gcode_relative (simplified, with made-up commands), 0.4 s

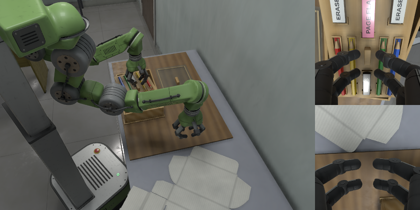R 335 -505 136, 0 0 -100, -85 52 0, 16, tips 18 -17 130, 18 16 130, -18 16 130, -18 -17 131. L 391 -111 142, 0 0 -100, -93 37 0, 24, tips 19 20 147, 18 -20 147, -18 -20 147, -18 20 147. Base. Camera -159 -833 964, 46 48 -74, 72 -69 0

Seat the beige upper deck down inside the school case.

T1 G91 G1 X0.0 Y0.0 Z0.0 A0.0 B0.0 C0.0 S15.8
T2 G91 G1 X0.5 Y1.8 Z-21.6 A0.1 B0.1 C0.5 S24.0
